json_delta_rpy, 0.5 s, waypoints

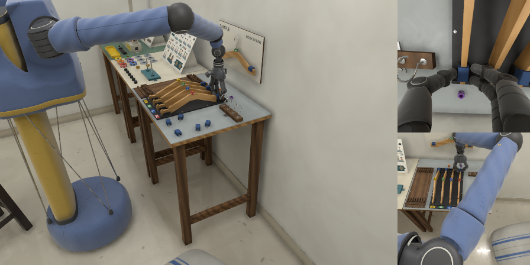R 891 -213 868, 1 1 -100, -4 100 1, 29, tips 0 -27 176, 15 24 178, -15 25 178. Base. Camera 152 -1672 1651, 32 78 -54, 91 -40 -4

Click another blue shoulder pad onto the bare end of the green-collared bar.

{"arm": {"position": {"x": -13.6, "y": -3.9, "z": 68.7}, "grip": 0.21, "thumb": {"thumb_x": 0.0, "thumb_y": -1.0, "thumb_z": 1.0}, "index": {"index_x": 0.0, "index_y": 2.0, "index_z": 0.0}, "middle": {"middle_x": 0.0, "middle_y": 1.4, "middle_z": 0.0}}, "base": {"forward": -0.1, "left": 0.6, "turn_left": 0.0}}
